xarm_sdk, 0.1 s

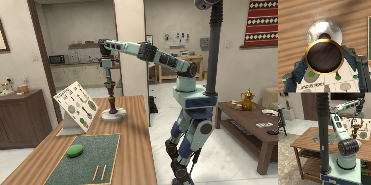R 577 -52 267, 0 0 -100, -6 100 0, 88. Camera 397 1028 525, -3 -95 -30, -100 5 -6
arm.set_servo_cartesian([577.3, -52.5, 267.0, -179.9, 0.1, -176.5])
arm.set_gripper_position(544)

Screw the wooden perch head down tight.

arm.set_servo_cartesian([576.8, -53.2, 268.0, -179.9, 0.1, -182.0])
arm.set_gripper_position(513)
